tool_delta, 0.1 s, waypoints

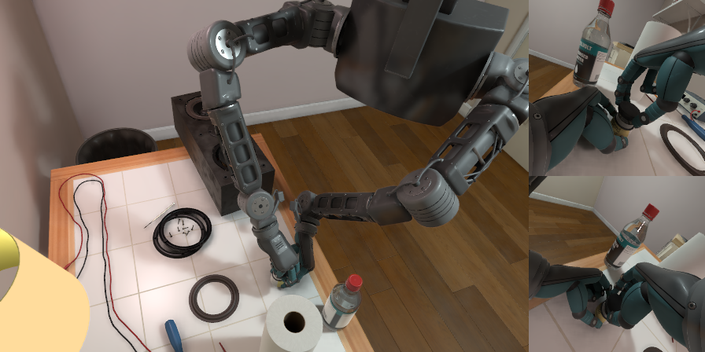R 114 876 475, 1 100 1, 66 0 -75, 31, tips 14 24 124, 24 69 125, 5 70 125, -10 43 56. L 117 924 479, -70 55 -46, -54 1 84, 21, tips 16 -23 124, 18 -72 125, 6 -45 63, -11 -43 55. Base. Camera 937, 6 73 68, 100 -8 0

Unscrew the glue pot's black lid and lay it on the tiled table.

R500500485500499501486t504534487i497481494m500482494r500500500 L498501501500501499485t504464486i502536485m500500500r500500500 B500500500
